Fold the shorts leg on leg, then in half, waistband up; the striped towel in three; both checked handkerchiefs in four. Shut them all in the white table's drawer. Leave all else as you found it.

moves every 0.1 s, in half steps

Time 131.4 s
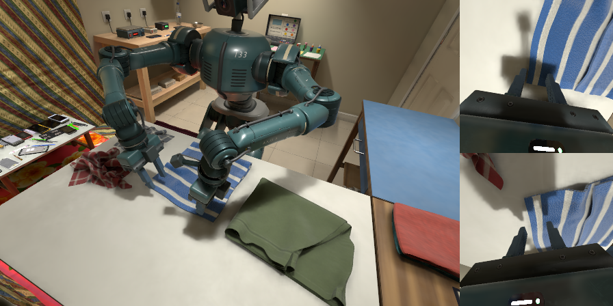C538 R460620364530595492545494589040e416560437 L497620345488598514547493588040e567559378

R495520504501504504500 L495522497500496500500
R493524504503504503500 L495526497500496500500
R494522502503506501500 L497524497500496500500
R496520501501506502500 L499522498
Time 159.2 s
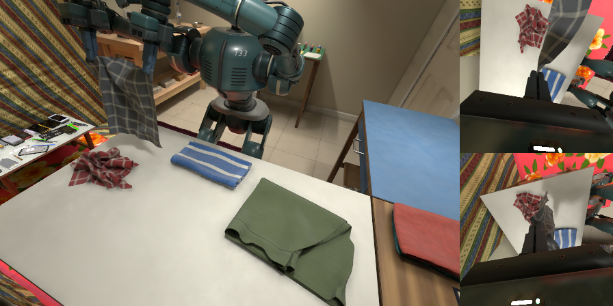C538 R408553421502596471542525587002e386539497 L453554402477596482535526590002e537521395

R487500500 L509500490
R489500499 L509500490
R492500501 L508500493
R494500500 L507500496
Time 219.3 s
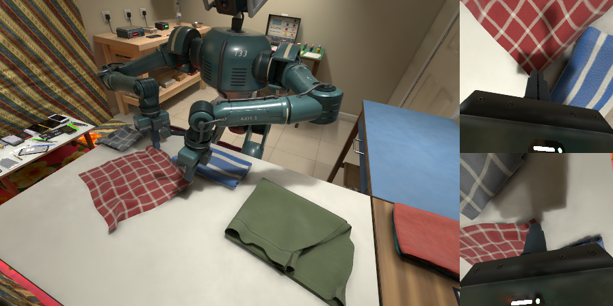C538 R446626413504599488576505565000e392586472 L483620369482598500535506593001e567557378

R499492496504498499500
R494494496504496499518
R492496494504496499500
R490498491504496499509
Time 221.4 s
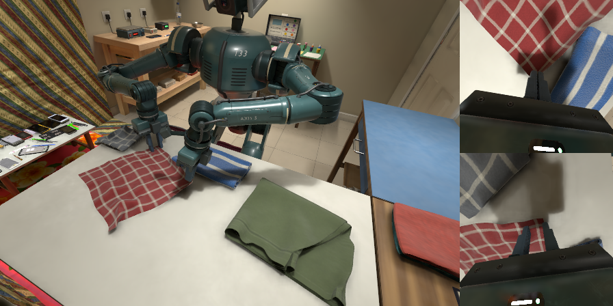C538 R445628413505600495572500569025e393586470 L483620369482598500535506593001e567557378

hold
hold
R500506500501500502497
R497506499
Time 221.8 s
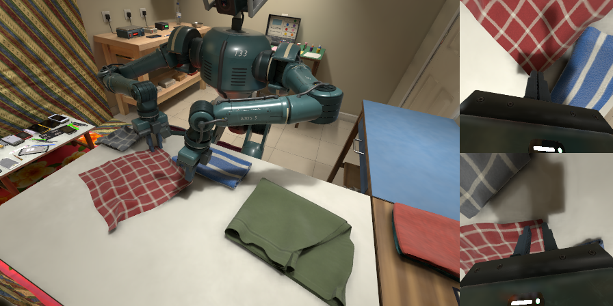C538 R445628413504600495572501569023e393586470 L483620369482598500535506593001e567557378

hold
hold
R500504500499500498497
R498504501500500500496
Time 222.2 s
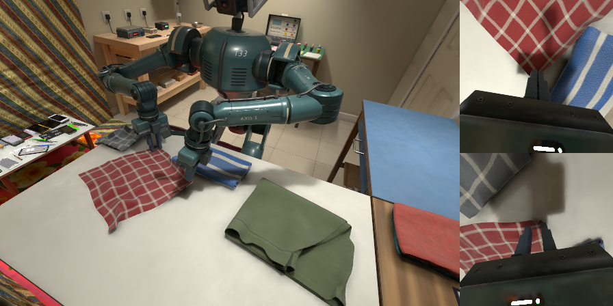C538 R445628413505600495572500569019e393586470 L483620369482598500535506593001e567557378

R498506501
R497506499500500500497
hold
R497506499500502500497
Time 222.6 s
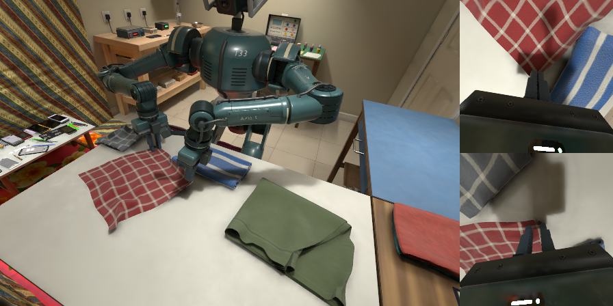C538 R445628413504600494572501569014e393586470 L483620369482598500535506593001e567557378

hold
R497506499500500500497
hold
R497506497500500500497
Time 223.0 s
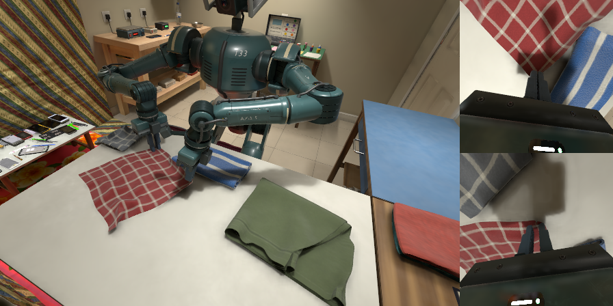C538 R445628412504600494573501569011e393586470 L483620369482598500535506593001e567557378

R497506497
hold
R497506499
R497506499499500503497
hold
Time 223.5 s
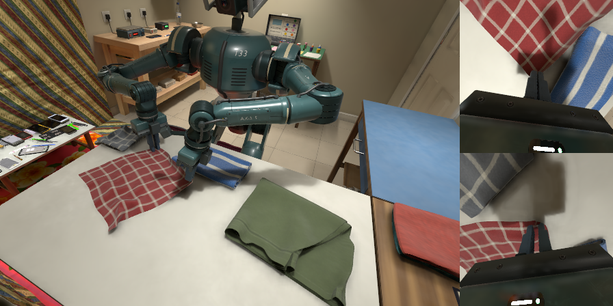C538 R444628412504600494573501569010e393586470 L483620369482598500535506593001e567557378

R498506501500500500500
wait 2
R498506501500500500497
hold
R498506501500500500497
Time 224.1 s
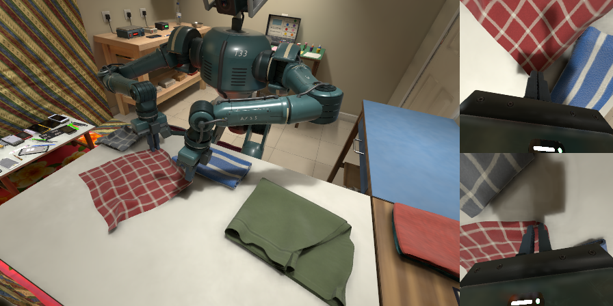C538 R444628412504600494573501569009e393586470 L483620369482598500535506593001e567557378

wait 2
R498506501501500502496
hold
R500504500
hold
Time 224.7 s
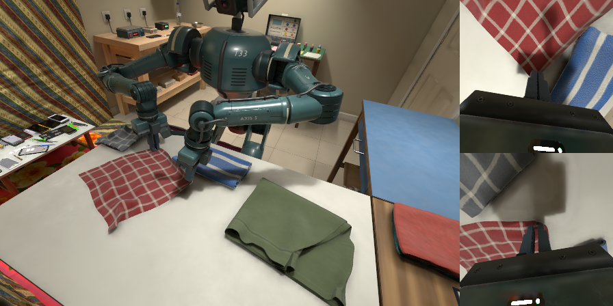C538 R444628412503600494572502569008e393586470 L483620369482598500535506593001e567557378

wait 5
R500502500500500500504
R500500500
R502496499499500498504
R502490499
R499484498
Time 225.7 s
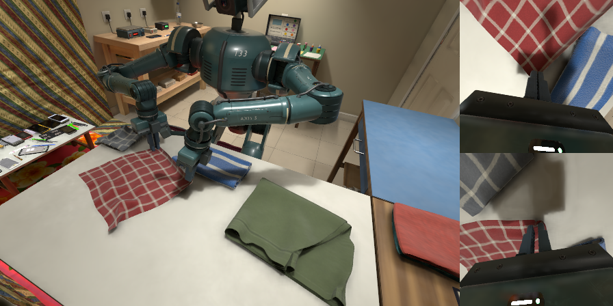C538 R444627412504600494572502569009e393586470 L483620369482598500535506593001e567557378

R499482498497498499500
R497478497495494497500
R496474495493494498500
R496478493495494497500
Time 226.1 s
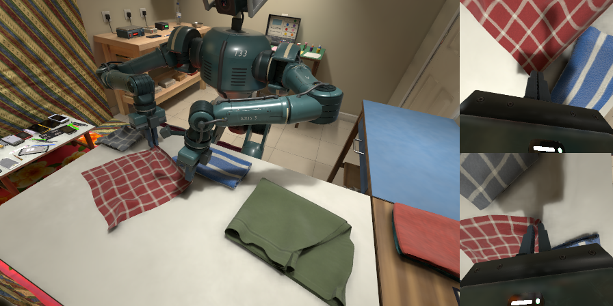C538 R444622411505599490570503571009e392584471 L483620369482598500535506593001e567557378

R496484495497496499500
hold
R498496501498500501500
R500500500
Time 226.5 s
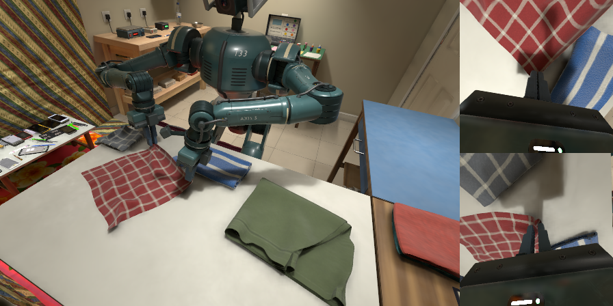C538 R443620411506599489569504572009e392583471 L483620369482598500535506593001e567557378

hold
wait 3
R497498499 L500496500
R497494497500498500500 L500492500499500503500
R491484492498496501500 L501482502
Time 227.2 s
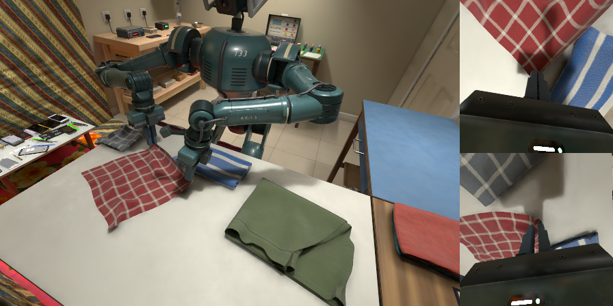C538 R443620410506599489569504572009e392583471 L483619369482598500535506593001e568557378

R488478489497494499500 L501474504498500501500
R485470486497492499500 L499464504
R482462483496490501500 L499458504498502501500
R480454479496488501500 L500450506496502501500
